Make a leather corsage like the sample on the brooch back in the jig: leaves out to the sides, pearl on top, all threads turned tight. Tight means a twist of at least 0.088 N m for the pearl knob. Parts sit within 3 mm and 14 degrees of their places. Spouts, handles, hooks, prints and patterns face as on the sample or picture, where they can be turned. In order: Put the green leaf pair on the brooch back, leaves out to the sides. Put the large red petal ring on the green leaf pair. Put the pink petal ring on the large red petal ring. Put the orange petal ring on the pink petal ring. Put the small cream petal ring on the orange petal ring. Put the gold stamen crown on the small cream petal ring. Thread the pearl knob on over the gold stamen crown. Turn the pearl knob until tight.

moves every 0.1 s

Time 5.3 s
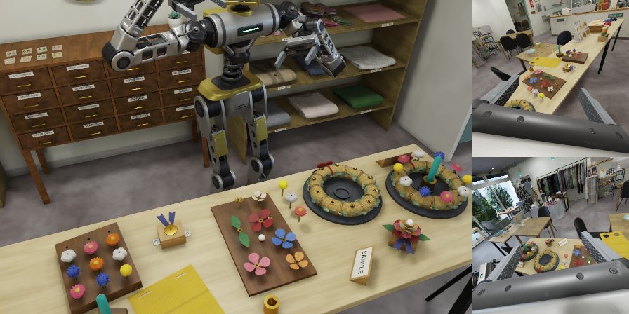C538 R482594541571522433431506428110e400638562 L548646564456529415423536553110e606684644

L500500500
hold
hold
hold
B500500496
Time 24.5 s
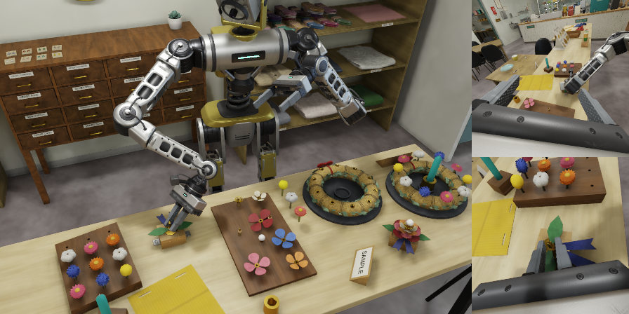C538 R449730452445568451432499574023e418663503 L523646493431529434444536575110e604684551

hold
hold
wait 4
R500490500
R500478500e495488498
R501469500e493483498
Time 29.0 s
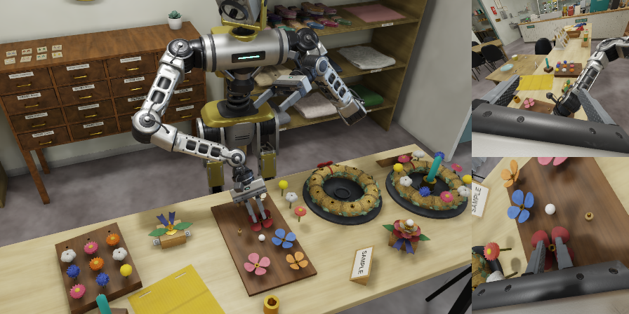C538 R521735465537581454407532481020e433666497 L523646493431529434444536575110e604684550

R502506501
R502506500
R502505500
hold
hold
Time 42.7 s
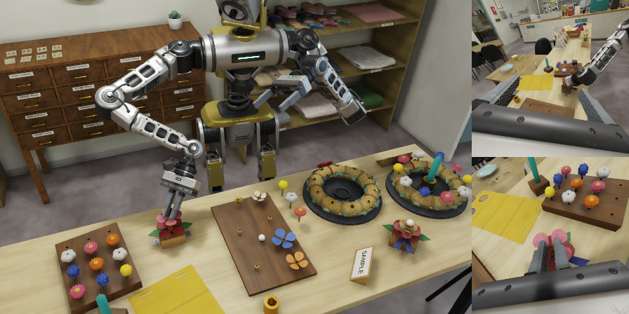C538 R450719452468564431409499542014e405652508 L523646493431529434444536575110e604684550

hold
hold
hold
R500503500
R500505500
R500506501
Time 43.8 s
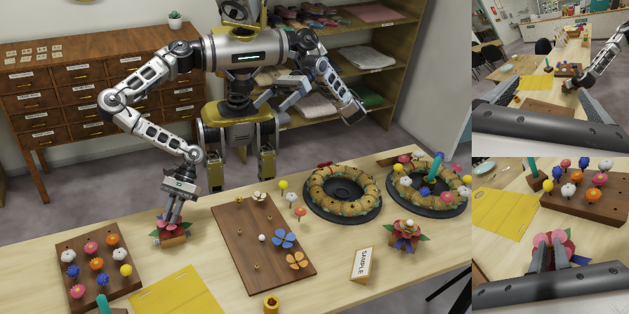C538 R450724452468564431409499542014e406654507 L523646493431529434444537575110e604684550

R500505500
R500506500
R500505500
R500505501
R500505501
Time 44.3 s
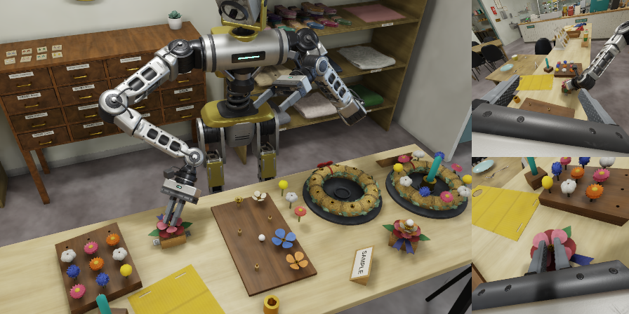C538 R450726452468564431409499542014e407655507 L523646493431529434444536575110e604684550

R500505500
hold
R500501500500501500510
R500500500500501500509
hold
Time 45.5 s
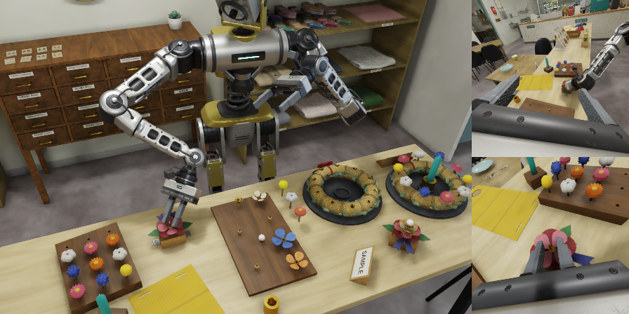C538 R450725452467564431409499542025e407655507 L523646493431529434444536575110e604684550

R505472498
R512472496500497500500
R528480490500493500500
R543492486500489500500
R552498483500487500500
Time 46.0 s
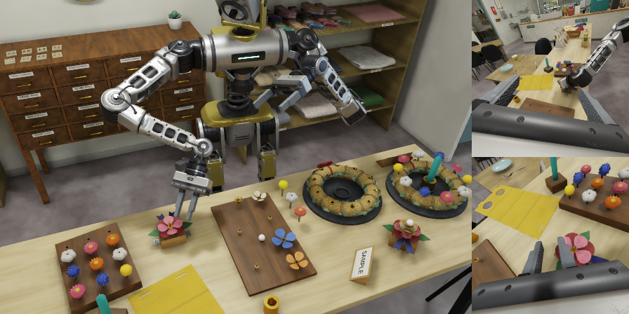C538 R464715447476564427405499531027e411652504 L523646493431529434444536575110e604684550

R554499483500486500500e532501480
R555499483500486500500e534500481
R555500483500486500500e533501484
R554501484500486499500e532503487
R554501484500486499500e534502488
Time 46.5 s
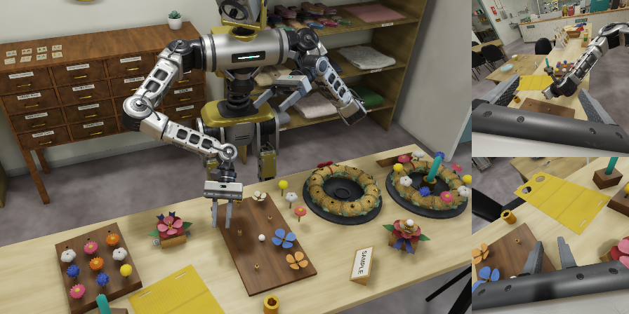C538 R493715438495564424400499506027e428653495 L523646493431529434444537575110e604684550

R554502484500487500500
R554504484500487500500
R553507484500487500500
R553509484500487500500
R553511485500488499500
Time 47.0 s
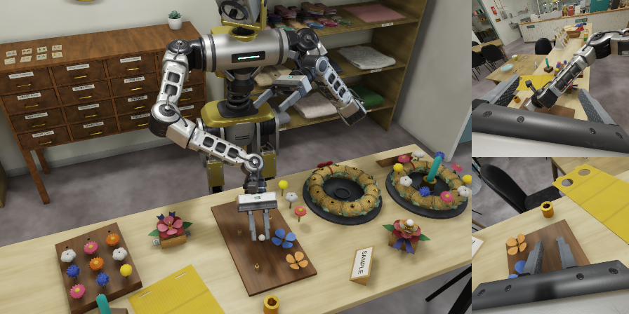C538 R522719430513565425402499482027e448655491 L523646493431529434444537575110e604684550

R551513485500489499500
R548514485500490500500
R544515487501490500500
R534512491500492500500
R522509493500495499500
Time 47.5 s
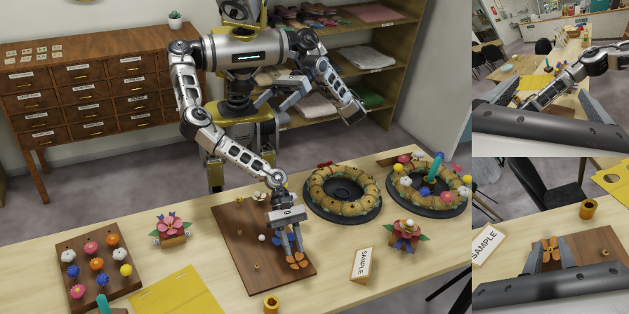C538 R544725423525565428406499466027e471661494 L523646493431529434444536575110e604684550

R510505497
hold
R500500500
hold
hold
R499507500
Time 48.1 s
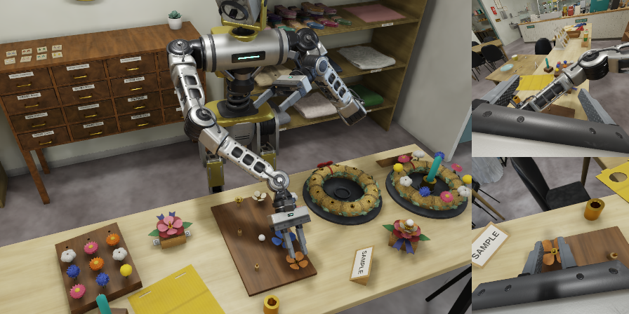C538 R546726423526565429406500465027e474662495 L523646493431529434444536575110e604684550

R499512500
R499513500
R500509500
R500508500
R500508500
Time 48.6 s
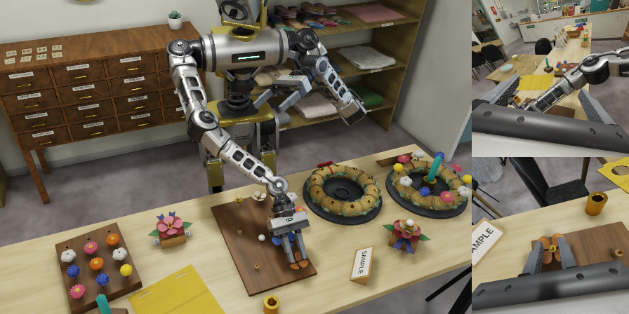C538 R546731423526565428406500465027e476665497 L523646493431529434444536575110e604684550

R500508500
R500507500
R500505500
hold
hold
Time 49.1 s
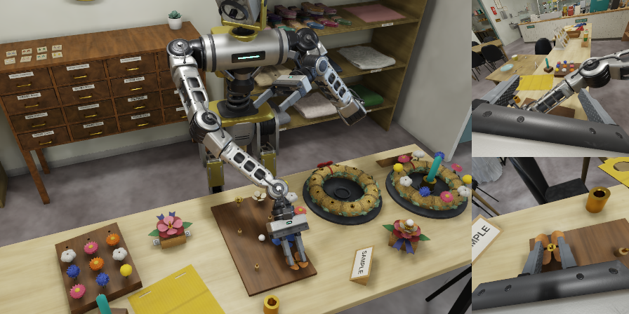C538 R546734423526565428406500465027e477667499 L523646493431529434444537575110e604684550

hold
R500501500
R500500500500500500483
hold
hold
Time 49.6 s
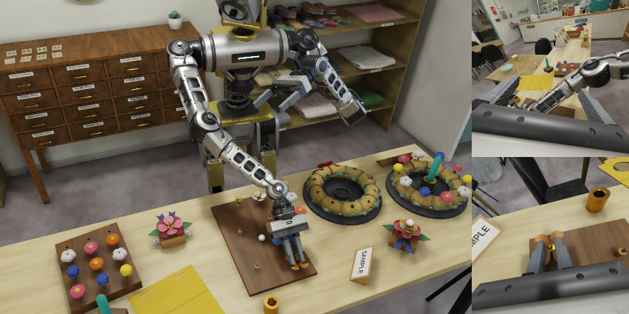C538 R546734423526564428406500465019e477667498 L523646493431529434444536575110e604684550

hold
hold
hold
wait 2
R500499500500500500510
R500498500500500500507
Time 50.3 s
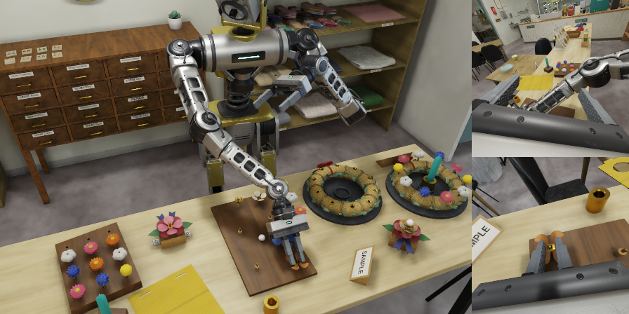C538 R546733423526564428406500465028e477667498 L523646493431529434444537575110e604684550

R500498500
hold
hold
hold
hold
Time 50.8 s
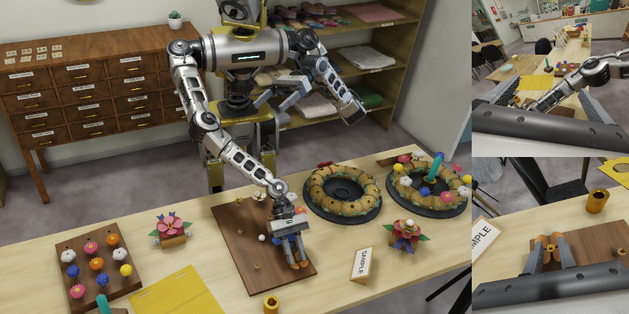C538 R546733423526564428406500465026e477667498 L523646493431529434444536575110e604684550

hold
hold
R500501500
R500502500
hold
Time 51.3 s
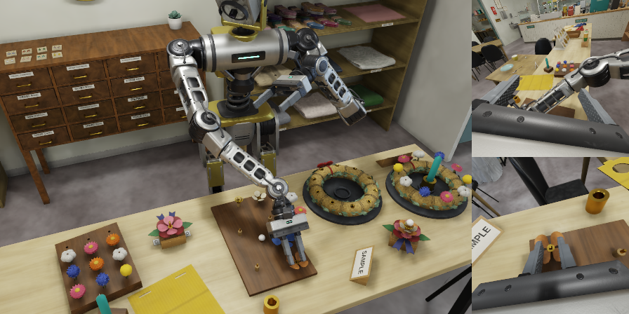C538 R546733423526564428406500465026e477667498 L523646493431529434444537575110e604684550

hold
R500501500501500501484
hold
R499502500500500500500
hold
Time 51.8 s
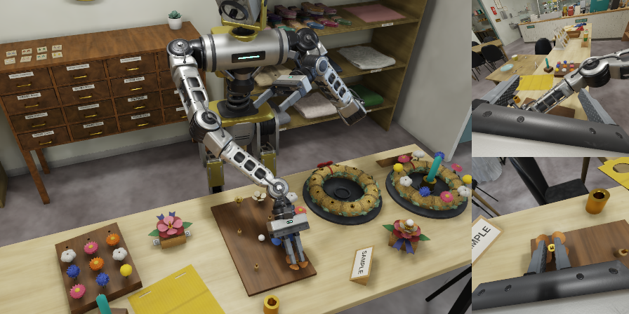C538 R546733423526564428406499465015e477667498 L523646493431529434444537575110e604684550

R499502500500500500494
hold
hold
hold
R500492500
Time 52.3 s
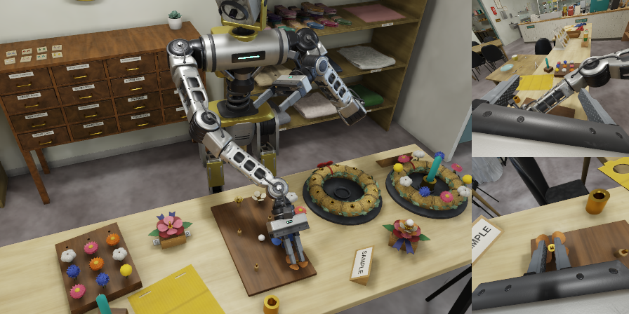C538 R546733423526564428406499465015e477667498 L523646493431529434444537575110e604684550

R499482501
R494473501
R487472504e474479486
R473476507
R461482512
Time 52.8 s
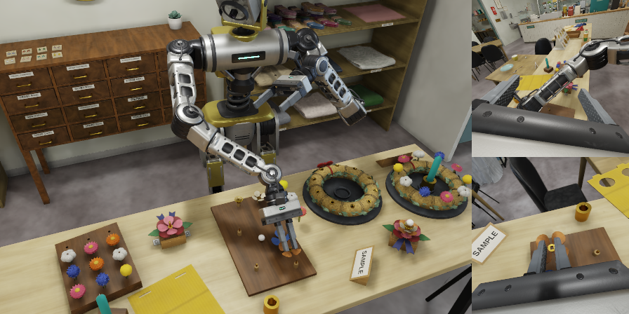C538 R537720425526564428406499465015e465658492 L523646493431529434444536575110e604684550

R453487514
R451489515
R450492515
R450493515
R449496515
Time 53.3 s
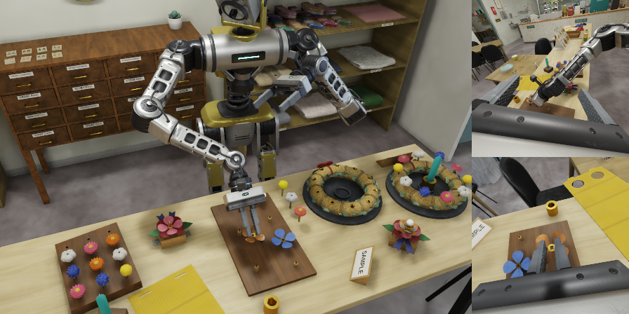C538 R511715433526565428406500465015e436652492 L523646493431529434444536575110e604684550

R449498515
R449499516
R450499516
R450500515
R449501515
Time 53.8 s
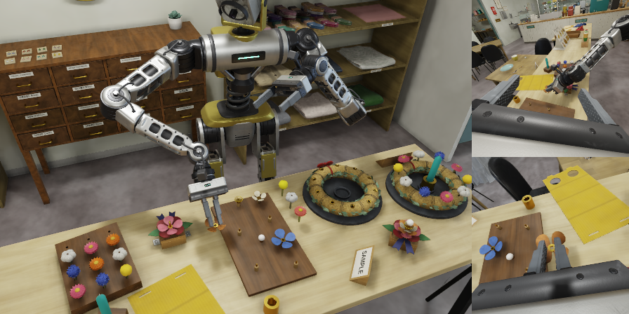C538 R484714442526565428406500465015e411649503 L523646493431529434444536575110e604684550

R449501515e462490531
R450500516
R450500516
R451501515
R459503512
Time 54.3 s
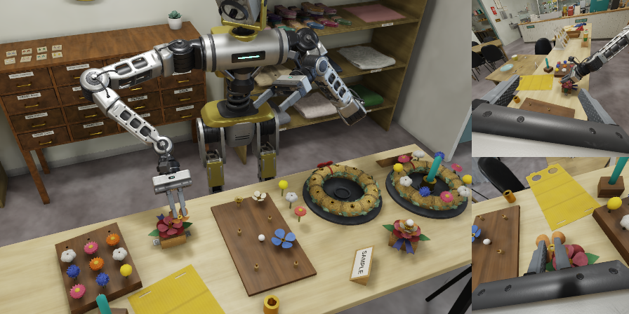C538 R457715450526565428406500465015e392645522 L523646493431529434444537575110e604684550

R469506509
R482511506
R492514502499500501500
R498510500
R500504500500500500500
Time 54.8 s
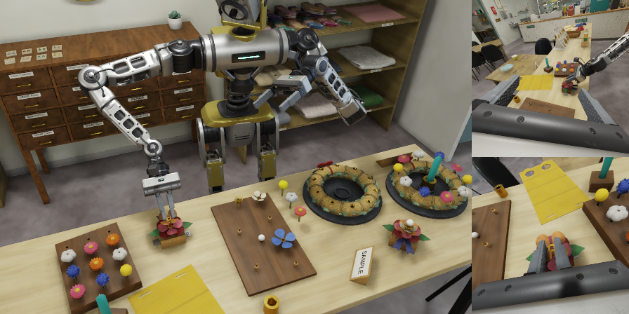C538 R451720452526564428406499465015e388645528 L523646493431529434444536575110e604684550

hold
hold
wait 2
R501501499
R501503499
R500504500
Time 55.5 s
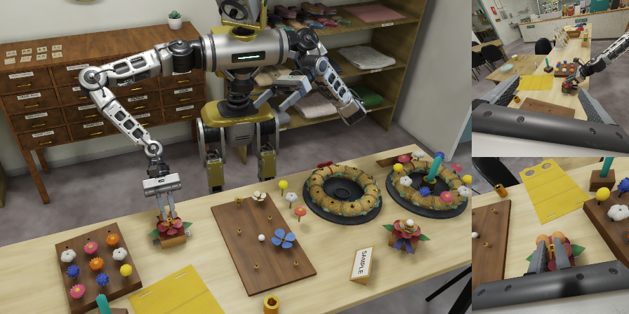C538 R451720452526564428406499465015e388645527 L523646493431529434444536575110e604684550

R499505500
R500505500
R500505500
R500505500
R500506500
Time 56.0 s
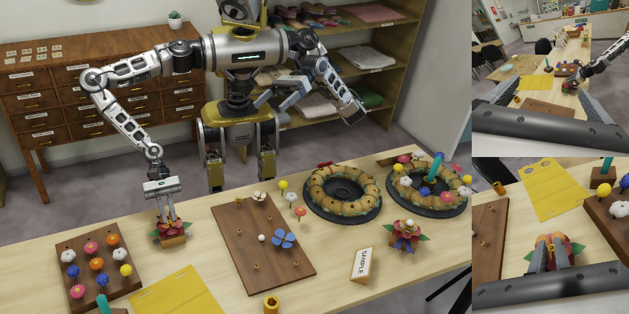C538 R451723452526564428406499465015e389646527 L523646493431529434444536575110e604684550

R501506500
R500505500
R500505500
R500505500
R500505500
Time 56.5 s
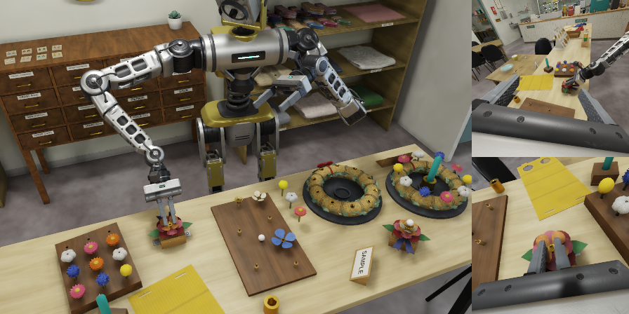C538 R451726452526564428406499465015e390648525 L523646493431529434444536575110e604684550

hold
R500501500500500500510
R500500500500500500508
hold
hold
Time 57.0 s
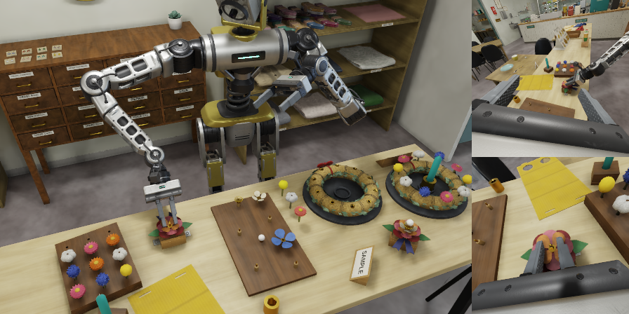C538 R451727452526564428406499465023e390648525 L523646493431529434444536575110e604684550

hold
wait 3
R500490500
R501479501500499500511
R508473504500497500500
R517475508501495500500
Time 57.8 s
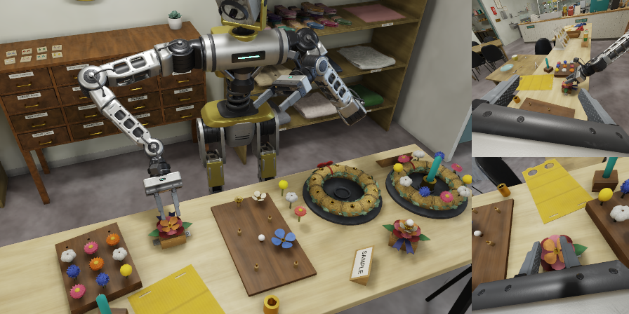C538 R453718453528564429407499462034e388645528 L523646493431529434444537575110e604684550

R532484515501490501500
R545494522501485501500
R552499525501482501500
R552499526501482501500e514500478
R552500527501483500500
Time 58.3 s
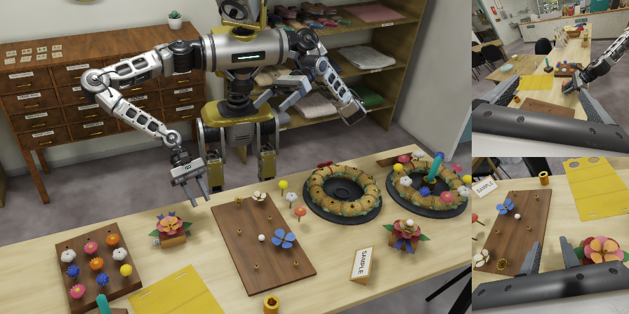C538 R478715465545566441422498438034e392645522 L523646493431529434444537575110e604684550

R552502527501483500500
R551505527502483501500
R551507527502484501500
R551510526501484500500
R549513526501485500500
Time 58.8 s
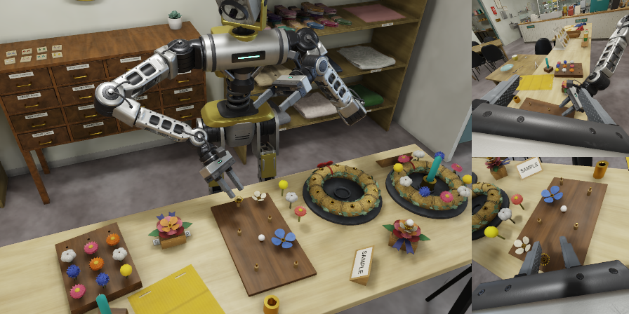C538 R505719479560568458444499417034e405648507 L523646493431529434444536575110e604684550

R546515524501486501500
R542516522501488501500
R532514517501491500500
R521510511500494500500
R510505505
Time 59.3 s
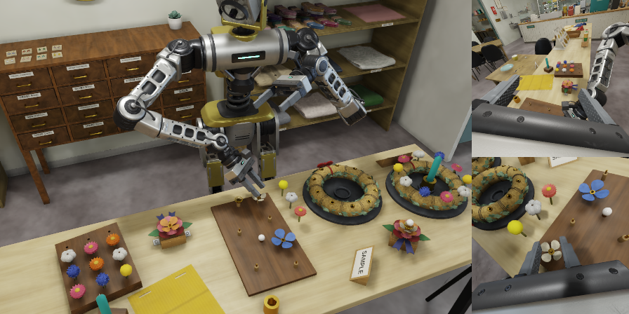C538 R522726489565569470458499409034e422655498 L523646493431529434444537575110e604684550

hold
hold
hold
hold
R500506502
R499511503
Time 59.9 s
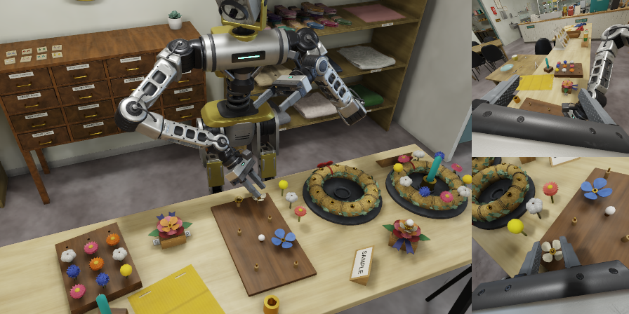C538 R522728489565569470458500409034e422656498 L523646493431529434444536575110e604684551

R499512502
R500510501
R500508500
R500508501
R500508500
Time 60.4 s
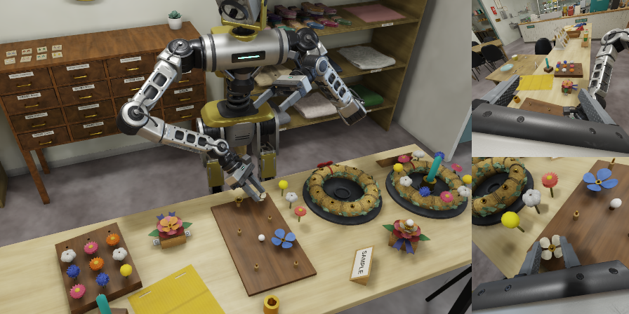C538 R522732490566569470458500409035e423660499 L523646493431529434444536575110e604684551

R500507500
R500506500
hold
hold
hold
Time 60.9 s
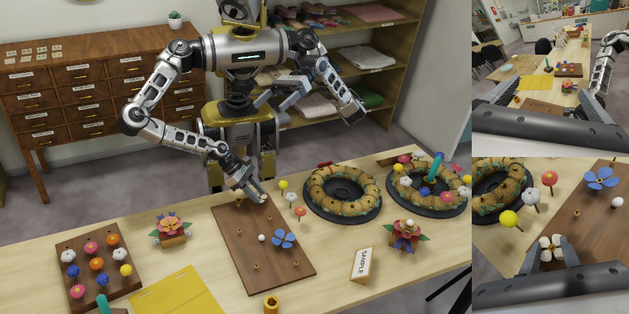C538 R522733490566569470458499409035e423661499 L523646493431529434444537575110e604684551

R499503500501500500475
hold
hold
R501501499500500500504
hold
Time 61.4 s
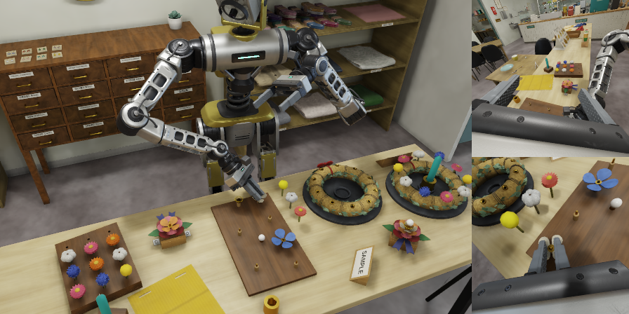C538 R522733489567568469458500409014e422661499 L523646493431529434444537575110e604684551

hold
hold
hold
R500501500500500501496
hold
hold
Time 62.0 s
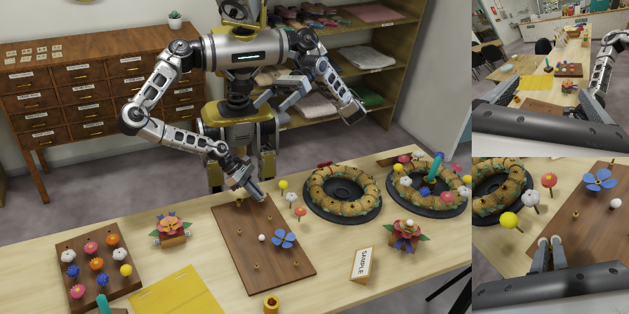C538 R522733489566568469458500409010e423661499 L523646493431529434444537575110e604684551

hold
R500503501501500500524
R499505502501500501500
hold
hold
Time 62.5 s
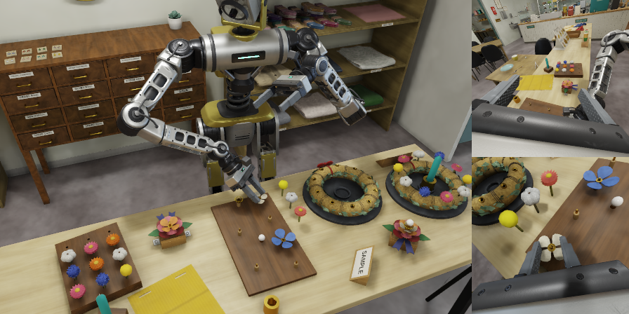C538 R522734489566569470458500409034e423661499 L523646493431529434444537575110e604684551

hold
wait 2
R500503501
R499504501
hold
hold
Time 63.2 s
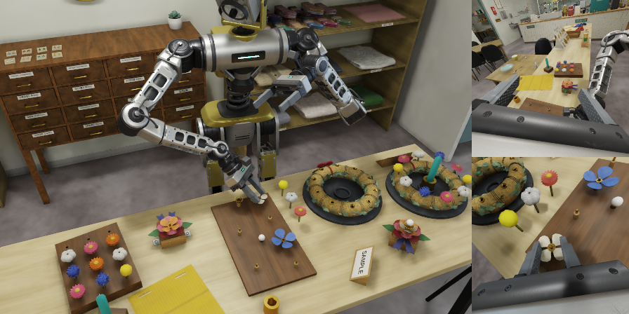C538 R522734490566569470458500409035e423661499 L523646493431529434444537575110e604684551

hold
R500504501501500501476
hold
R499504500
hold
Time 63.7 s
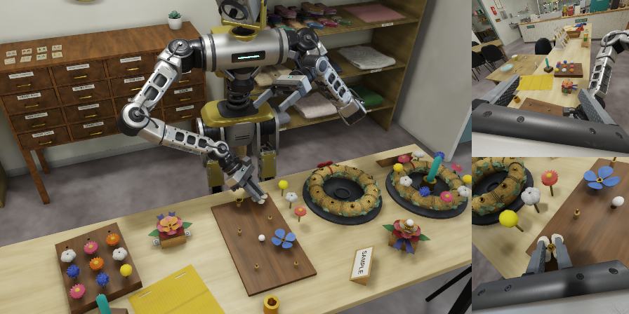C538 R522734490566569470459500409019e423661499 L523646493431529434444537575110e604684551

hold
hold
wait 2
R499494500500500501506
R498483500
R495473497500503500500 L500500500
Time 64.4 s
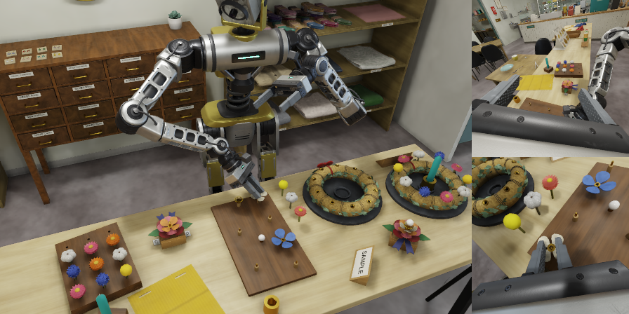C538 R522729489565569470458499409019e422659498 L523646493431529434444536575110e604684550

R488471493500508500500
R480475487500513500500
R474482483500516500500
R470487482500518500500
R469489482500518500500
